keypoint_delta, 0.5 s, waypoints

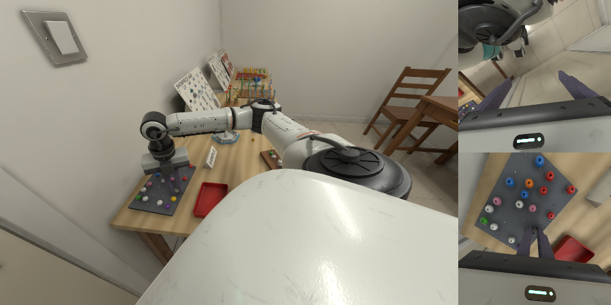R -190 462 352, 0 100 -1, 95 0 32, 16. L -251 197 -269, 0 100 0, -50 0 -87, 128. Base. Head -60 39. Camera 487, 0 63 77, 100 0 0

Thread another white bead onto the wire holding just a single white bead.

R528437512503501502494501499 L500500500 B500500500
